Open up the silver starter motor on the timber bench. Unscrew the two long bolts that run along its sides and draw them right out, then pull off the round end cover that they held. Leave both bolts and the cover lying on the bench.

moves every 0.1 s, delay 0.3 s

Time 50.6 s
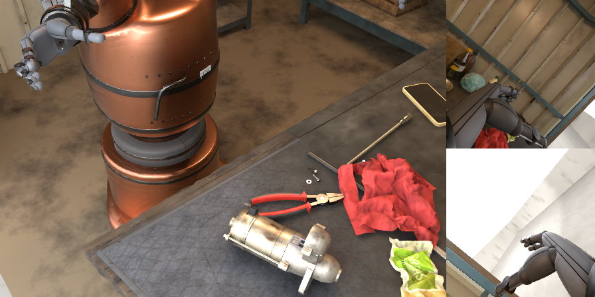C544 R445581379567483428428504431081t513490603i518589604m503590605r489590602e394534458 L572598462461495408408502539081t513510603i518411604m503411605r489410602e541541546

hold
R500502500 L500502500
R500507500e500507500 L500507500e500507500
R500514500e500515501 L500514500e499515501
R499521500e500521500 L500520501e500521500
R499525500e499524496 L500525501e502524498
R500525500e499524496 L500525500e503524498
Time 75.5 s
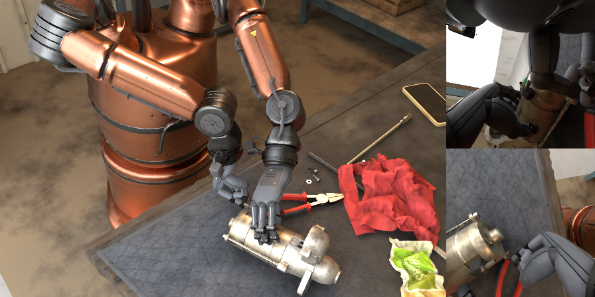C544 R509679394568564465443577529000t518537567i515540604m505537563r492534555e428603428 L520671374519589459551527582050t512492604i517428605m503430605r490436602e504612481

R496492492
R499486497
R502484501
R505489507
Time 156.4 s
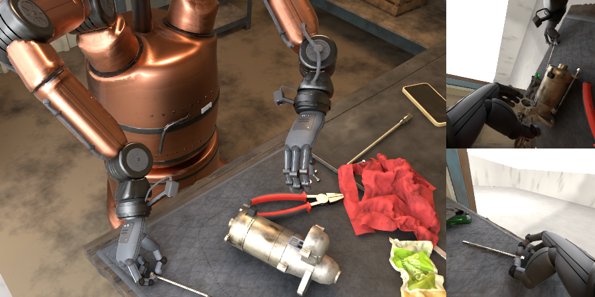C544 R467686358554577466447500415002t515528591i519548592m505538553r492536546e408602428 L534651389519589460551526582058t512496604i518425605m503425605r490425602e511590492

Rm500499504r500501508
Rm500499503r500501508
R499503500m500499502r500502505
hold
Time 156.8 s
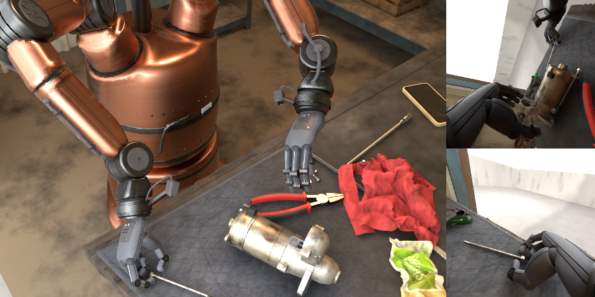C544 R467685358554577466447500415008t515525591i516554592m505538560r492533554e408601428 L534651389519589460551526582058t512496604i518425605m503425605r490425602e511590492

R499502500r500501503
R498497499
R499489500r500501502
R504479507r500501497
R510475515r500500495
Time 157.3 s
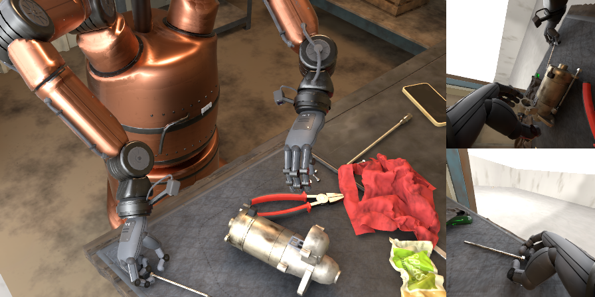C544 R468685358554577466447500415007t515525591i515554592m505536562r492534559e409601428 L534651389519589460551526582058t512496604i518425605m503425605r490425602e511590492

R519482523
R527492530r500499498
R531497534e515498500
R531497535
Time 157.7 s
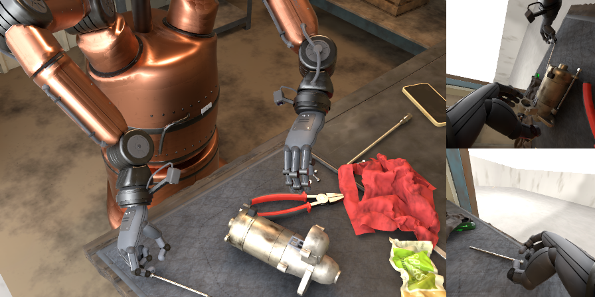C544 R469678361554577466447500415007t515525591i515554592m505536562r492535558e409595431 L534651389519589460551526582058t512496604i518425605m503425605r490425602e511590492

R531497535
R532497534
R531497533
R531498532e524504500
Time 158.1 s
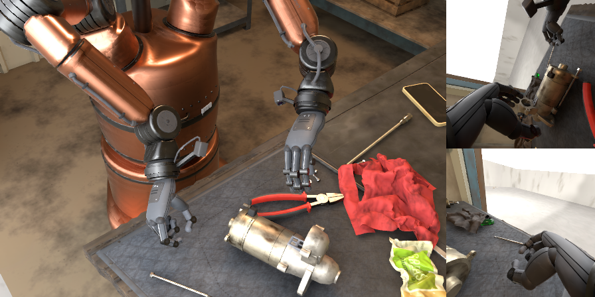C544 R481676375554577466447500415007t515525591i515554592m505536562r492534556e415593431 L534651389519589460551526582058t512496604i518425605m503425605r490425602e511590492

R530502524e524509499
R526505515e522511499
R516504507
hold
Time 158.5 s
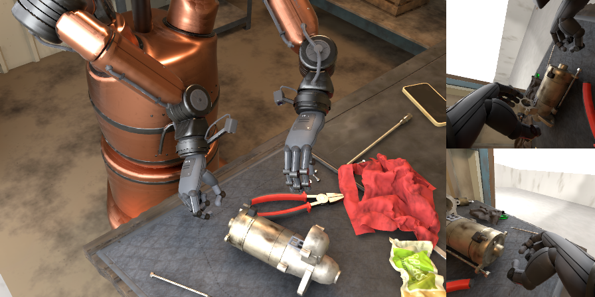C544 R495675389554577466447500415007t515525591i515554592m505536562r492534556e425593432 L534651389519589460551526582058t512496604i518425605m503425605r490425602e511590492

R500499500
hold
R500500499
R503503498
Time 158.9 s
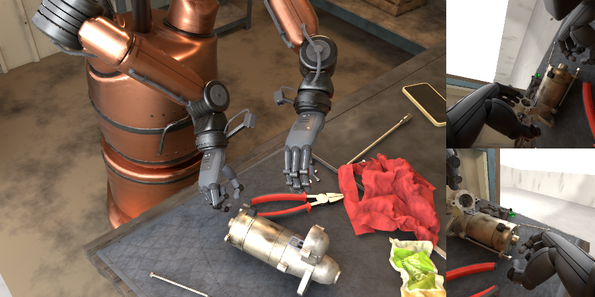C544 R503676393554577466447500415007t515525591i515554592m505536562r492534556e431596431 L534652389519589460551526582058t512496604i518425605m503425605r490425602e511590492

R507506496
R509507495
R509506495
R509506496
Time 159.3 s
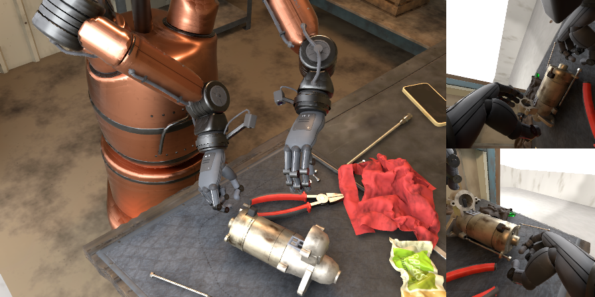C544 R503677393555577466447500415007t515525591i515554592m505536562r492534556e432596431 L534651389519589460551526582058t512496604i518425605m503425605r490425602e511590492

R508505495
R506504496
hold
hold
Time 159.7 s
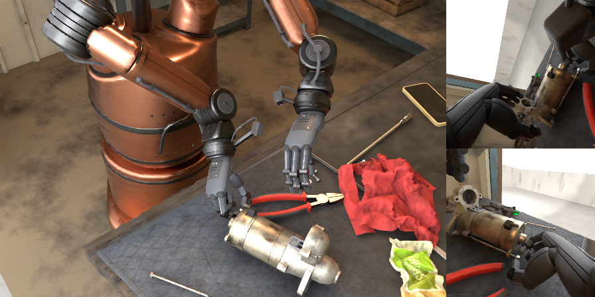C544 R507680391554577466447500415007t515525591i515553591m505536562r492534556e435600430 L534651389519589460551526582058t512496604i518425605m503425605r490425602e511590492

Ri500501501
Rt499504500i500496501
hold
Rt500504500i501495500
Rt500503500i500500499
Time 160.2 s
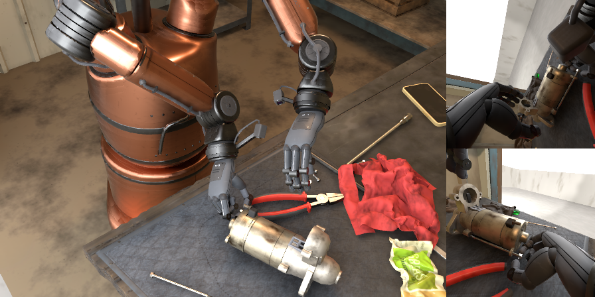C544 R508680390554577465446500416007t515525591i515553591m505536562r492534556e436601430 L534651389519589460551526582058t512496604i518425605m503425605r490425602e511590492

Rt500503500
Rt500503500i500501500
Rt500504499
Rt500502499
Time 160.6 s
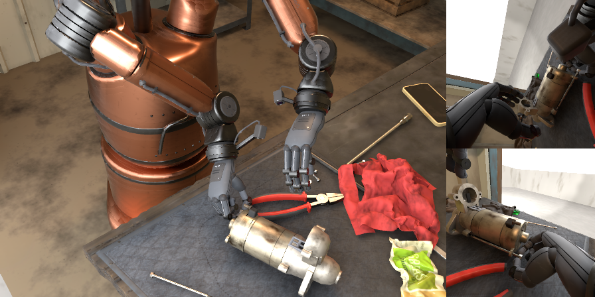C544 R508681390554577465446500416001t514529591i515549592m505536562r492534556e436601430 L534651389519589460551526582058t512496604i518425605m503425605r490425602e511590492

Rt501504497i501495497m500500499r500500499
Rt501509494i502489494m500500497r500500497
Rt502513491i503485491
R502499499t502511493i503489493m500500497r500500497
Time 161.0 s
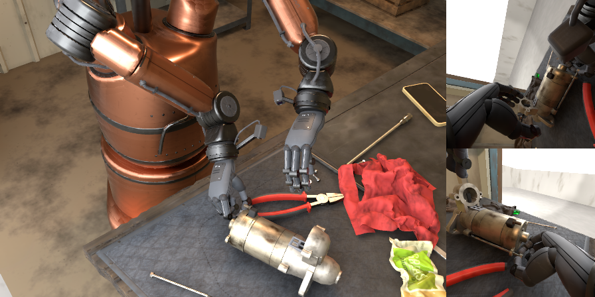C544 R508681390554577466446500416000t514532591i515551592m505536562r492534556e436601430 L534651389519589460551526582058t512496604i518425605m503425605r490425602e511590492

R502499499t502512494i503488494m500500497
Rr500500498
Rm500500497r500500498
R501499500t502513492i503487492r500500498
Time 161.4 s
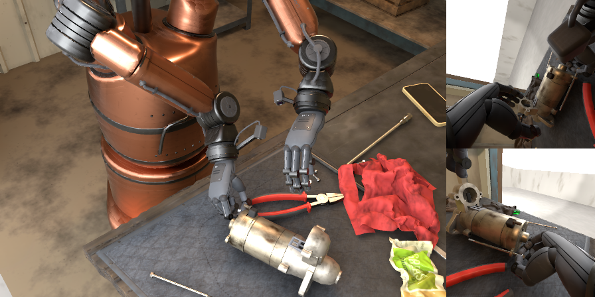C544 R508681390554577466446500416000t515535588i516547590m506536559r492534553e436601430 L534651389519589460551526582058t512496604i518425605m503425605r490425602e511590492

R496499503
R490499506m500500498r500501498
R485499509t502511494i503488493
R484499511t501506497i502492496m500501498r500501498
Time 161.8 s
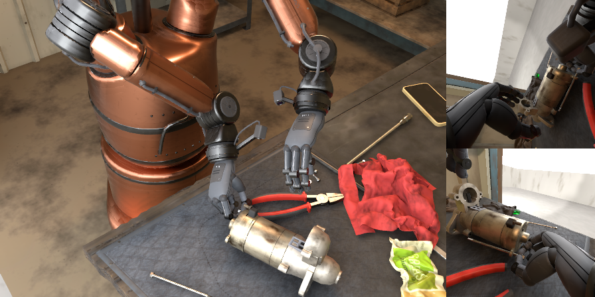C544 R508681390554577466446500416000t515535589i516547591m506536556r492534550e436601430 L534651389519589460551526582058t512496604i518425605m503425605r490425602e511590492

R478500514t500504498i501494497
R472500517m500501499r500501499e482492500
R470499519e480491500
R469499520t500506497e481491501
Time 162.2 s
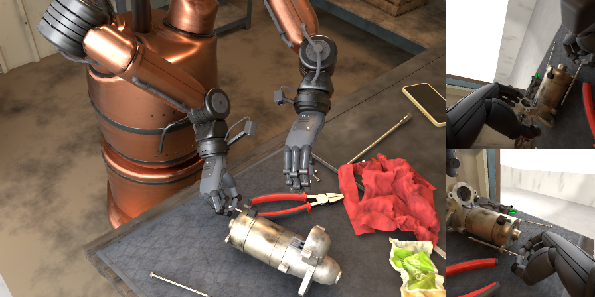C544 R503680393555577466447500415000t515535590i516547591m506537553r492535548e433598430 L534651389519589460551526582058t512496604i518425605m503425605r490425602e511590492

R469499519
R471499518
R482500511
hold
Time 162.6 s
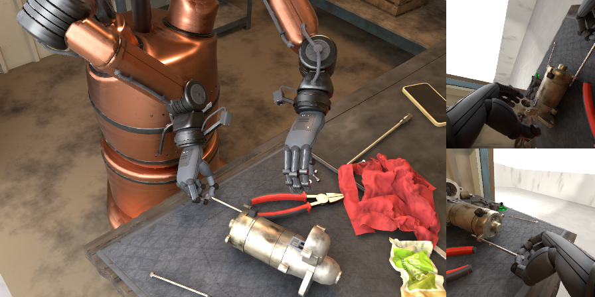C544 R490681401554577466447500415000t515535590i516547591m506538553r492536547e425595431 L534651389519589460551526582058t512496604i518425605m503425605r490425602e511590492

hold
hold
R489496492
R478493481
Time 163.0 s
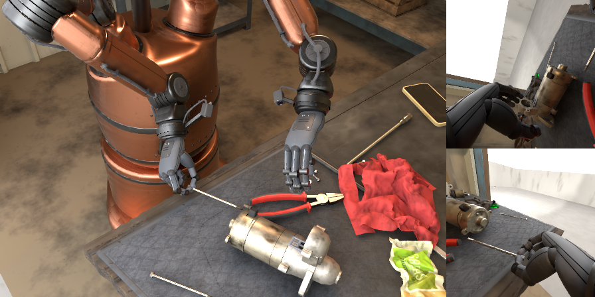C544 R482681406555577466447500415000t515535590i516547591m506538553r492536547e420592432 L534651389519589460551526582058t512496604i518425605m503425605r490425602e511590492

R473493470
R474495463
R478498457
R484500454e485505499
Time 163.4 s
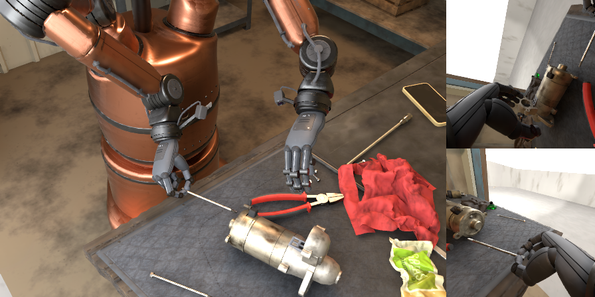C544 R478679402554577466447500415000t514535590i516547591m506538553r492536547e416590433 L534652389519589460551526582058t512496604i518425605m503425605r490425602e511590492

R496503453
R507505455
R513507467t501506497i501493496
R513509480t502508496i502491495
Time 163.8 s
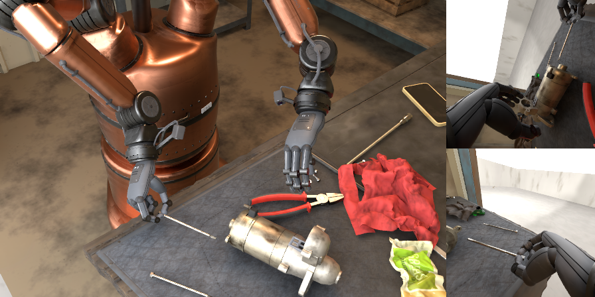C544 R468678385554577466447500415000t514535590i516547591m506538553r492536547e408588434 L534651389519589460551526582058t512496604i518425605m503425605r490425602e511590492

R509510490t502507497i502492495
R505511496t501505498i501493496
R502509499
R501506500t501506497
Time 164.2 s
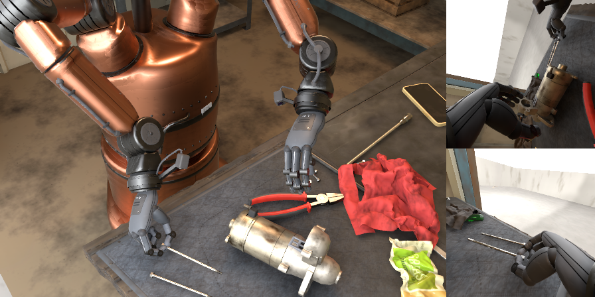C544 R472682370554577466447500415000t515535590i516546591m506538553r492536547e411595430 L534651389519589460551526582058t512496604i518425605m503425605r490425602e511590492

R500503501i501494496
Ri501493495
Rt501508495i502492494
Rt501510494i502490493
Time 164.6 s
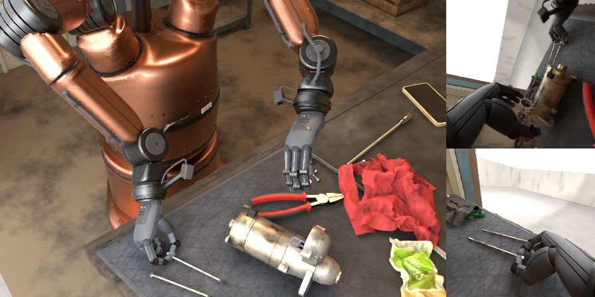C544 R474686368554577466447500415000t515534591i516546591m506538553r492536547e413598429 L534651389519589460551526582058t512496604i518425605m503425605r490425602e511590492

Rt501508496i502492495
Rt500503499i499497499
Rt500499500i498501500
Rt500496500i497503500
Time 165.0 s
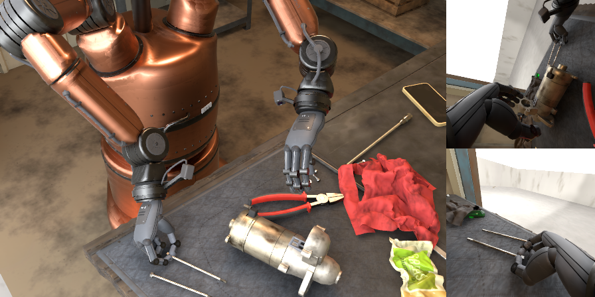C544 R474686368554577466447500415000t515534590i517546591m506538553r492536547e413598429 L534651389519589460551526582058t512496604i518425605m503425605r490425602e511590492

Rt500494501i499505500
Rt500492500i499507500m500499504r500500503
Ri499504500m500500505r500499504
Ri500502500m500500505r500498508
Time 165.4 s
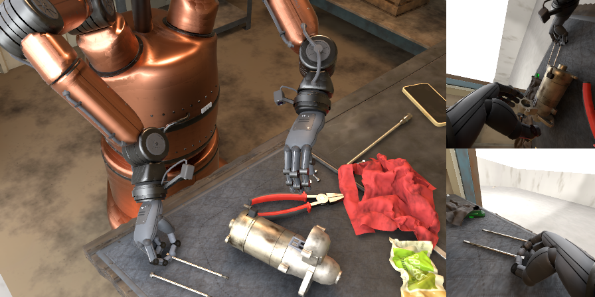C544 R474686368554577466447500415000t515533591i515547591m506538553r492536547e413598429 L534651389519589460551526582058t512496604i518425605m503425605r490425602e511590492

Rt500499500m500500505r500499508
Rm500500504r500500507
Rm500499503r500501506
Rm500500502r500501505
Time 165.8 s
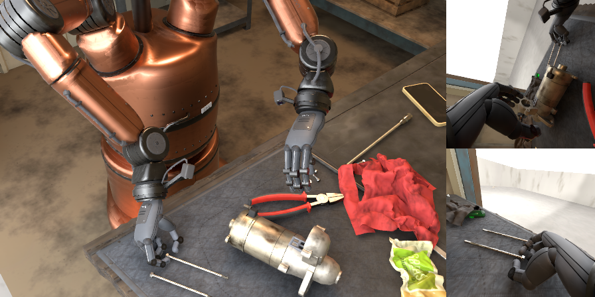C544 R474685369554577466447500415007t515526591i515553591m506537557r492534551e413598429 L534651389519589460551526582058t512496604i518425605m503425605r490425602e511590492

hold
R499501499 Lt500495500i500505500m500505500r500505500
R499495499r500501501 L499503496499500499500
R499487499501502499500r500501500 L497505492498499499500t500495500i500505500m500505500
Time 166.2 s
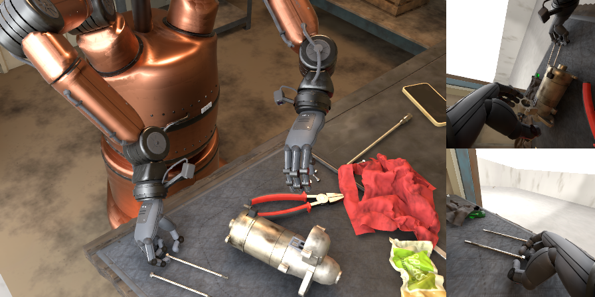C544 R474685369554577466447500415007t514526591i515553591m506537562r492533558e413598429 L534651389519589460551526582058t512496604i518425605m503425605r490425602e511590492

R500478500506510495500r500500497 L497506491498499499500t500497500m500501500r500503500
R500474501513518492500r500500497e502481509 L497506492498499499500t501487499i499507500m500504500
R503478503516522490500r500500497 L497506492497499499500t501495500i500503500m500502500
R506485506516523490500 L497506491497499499500t500502500i500499500m500501500
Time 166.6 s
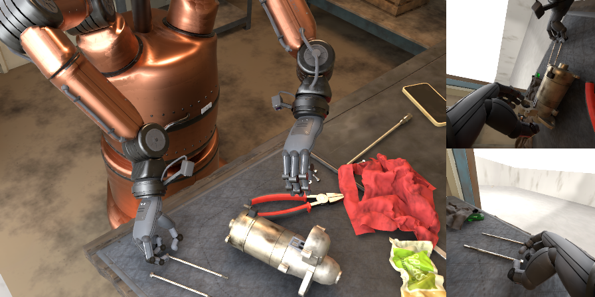C544 R473682368554577466444502417007t514526591i515553591m506537562r492534559e413596430 L533653386520589458551527582048t512491604i518431605m503430605r490430602e511592491

R507489508516523490500 L498506491498500499500
R507490508517523490500 L497506491498500499500i500498500
R506490507517522491500 L497506492497499499500
R507490508517523491500 L497506492497499498500
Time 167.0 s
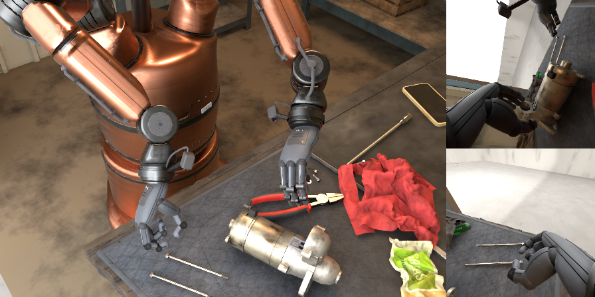C544 R475673370554576465423528442007t514526591i515553591m506537562r492534556e415590433 L532656382522587455551529581042t513487604i518433605m503432605r490431602e511595489

R508490508516523490500 L497507491497499498500
R507490508516523490500 L496508491496499498500
R506490508517523490500 L496508491496499498500
R507490508517523490500 L496509492496499498500
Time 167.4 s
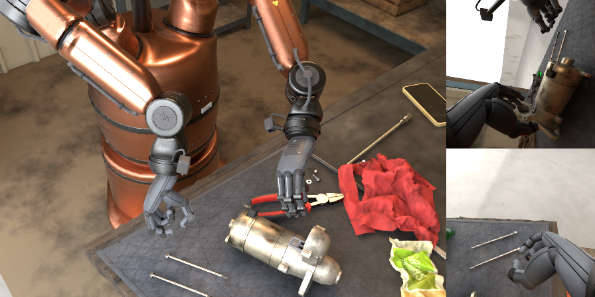C544 R478669373554577466416550480007t514526591i515553591m506537562r492534556e417590433 L531658379524584452551531581045t512489604i518432605m503432605r490431602e511599487

R507490507516523490500 L496509491496499498500
R507490507516523490500 L497508492497499499500
R508494507515524489500 L498505496498499499500
R509498506514525488500
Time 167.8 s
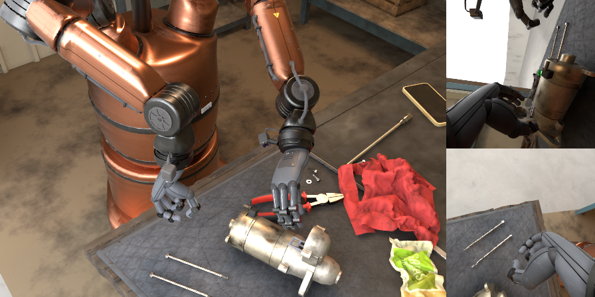C544 R481665377554577466426563522007t514526591i515553591m506537562r492534556e419592432 L529662374527581448550534579045t512490604i518432605m503432605r490431602e512604486

R510501506513526488500
R511501506513526488500
R511500506513526489500
R510500506514526488500
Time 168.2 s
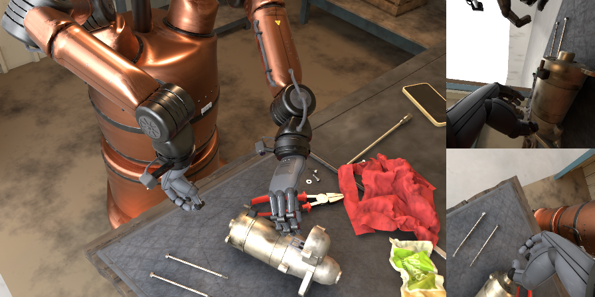C544 R485663379554575463452564560007t514526591i515553591m506537562r492534556e419595430 L529664373529579446550536579045t512490604i518432605m503432605r490431602e513607485

R511500506513525488500e486512496
R511500506513526488500e483515495
R511500506513526488500e481517495
R511500506513526488500e480518495
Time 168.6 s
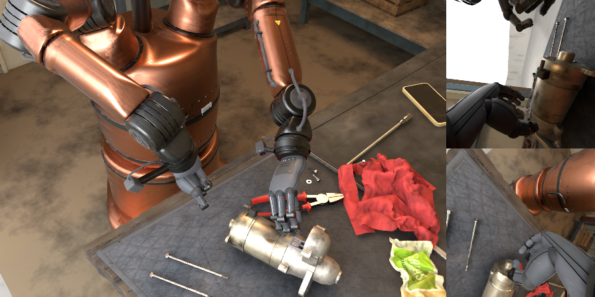C544 R490663382552574457491555583007t514526591i515553591m506537562r492534556e416598429 L529664373529579446550536579045t512490604i518432605m503432605r490431602e513607485

R511500505513526488500e482514497
R510500505512524488500e483511499
R506499504508515492500e489509499
hold
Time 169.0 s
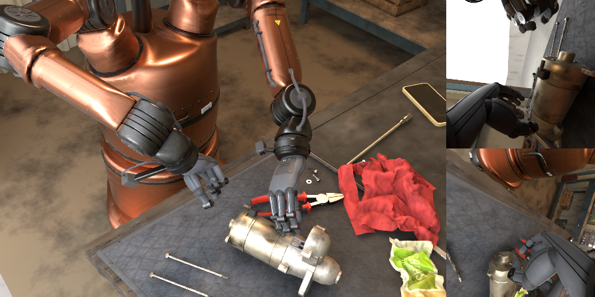C544 R495663384547574451534536587007t514526591i515553591m506537562r492534556e408605427 L529664373529579446550536579045t512490604i518432605m503432605r490431602e513607485

L500499500
R500500501
hold
hold
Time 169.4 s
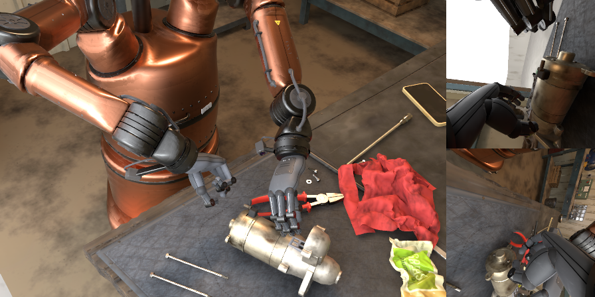C544 R497663385544574450552524582007t514526591i515553591m506537562r492534556e403608427 L529664373529579446550536579045t512490604i518432605m503432605r490431602e513607485

hold
Rt500499501i499502502m499500501
Rt500489509i499514506m499503511r500499505
Rt500468512i498533507m498520529r499506523
Rt499454503i501546499m498555532r497540540
Rt498458491i504536494m499567516r499564530
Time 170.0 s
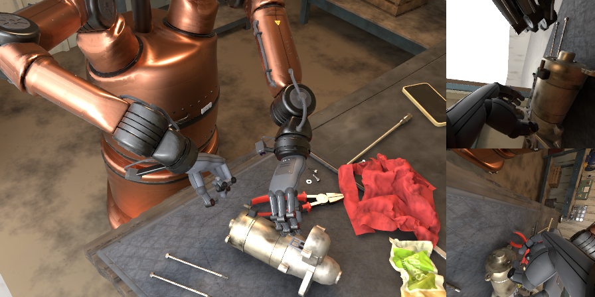C544 R497663385545574450552524582009t514525592i514555593m505537563r492534556e403608427 L529664373529579446550536579045t512490604i518432605m503432605r490431602e512607485

Rt498473486i503520492m500549499r499563508
Ri503510494m501521494
Rm500509495r500514494
Rr500509495
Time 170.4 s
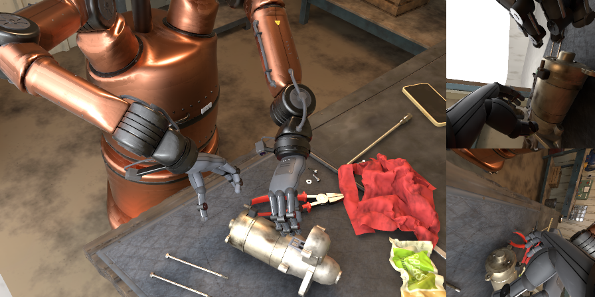C544 R497663385545574450552524582081t513478597i516602594m503596597r490582598e403608427 L529664373529579446550536579045t512490604i518432605m503432605r490431602e512607485

R502502499t501506506i500489509m500490509r500493507 L501502498
R506507497t500512509i500489509m500489509 L503507495
R509511495t500511508i500489508m500489508r500493506 L504511492
R510511494t500507505i500496503m500497502r500496502 L504511492
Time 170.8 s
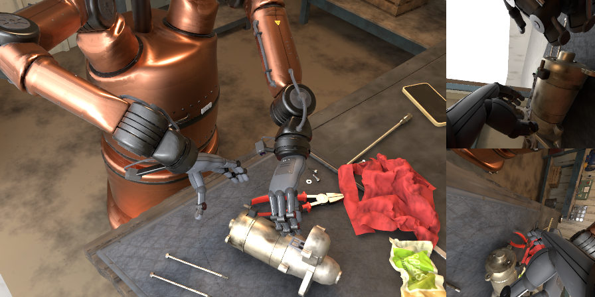C544 R497664385545574450552524582081t512469589i518609590m503609591r490608590e403608427 L529664373529579446550536579045t512490604i518432605m503432605r490431602e512607485

R510510494t501500500i500497501m500498500 L501509494
R510511495t500495497i500499501m500499501 L500508496
R509511495t500499499 L500507497
R509511495t500503501 L500508497
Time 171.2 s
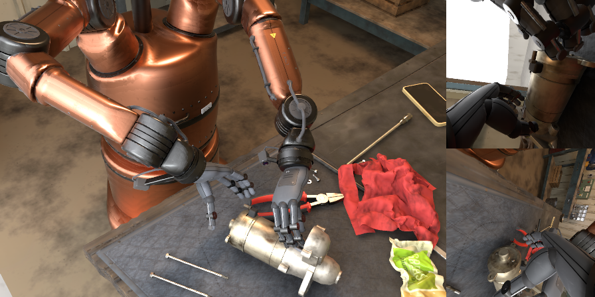C544 R501668382545574450552524582081t513481599i518597600m503598601r490598598e407612425 L530668370529579446550536579045t512490604i518432605m503432605r490431602e511614483

R509511494t500504502 L499509498
R510511494t500506502i500495501m500497500 L499509498i501503500
R508509495t500501501i500499500m500500499
Ri500501499 L500508499t503498500i501504500
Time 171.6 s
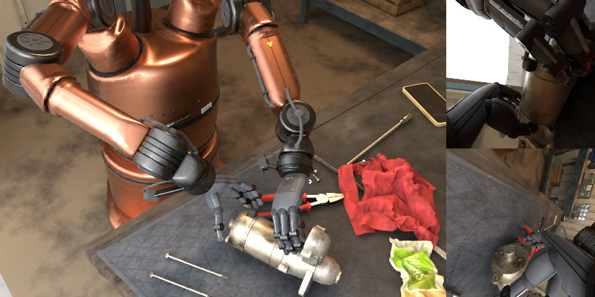C544 R504673380545574450552524582081t513481598i517597600m503597602r490597598e412616424 L530671368529579446550536579047t511490604i517430605m503432605r490432602e510620481

Rm500501500 Lt503494500i501503500m500501500r499504500
Lt503487500i501506500m500503500
Lt503479498i500510499m500505499
Rt500505503i500497503m500495503r499496503 Lt504476497i500512499m500505499
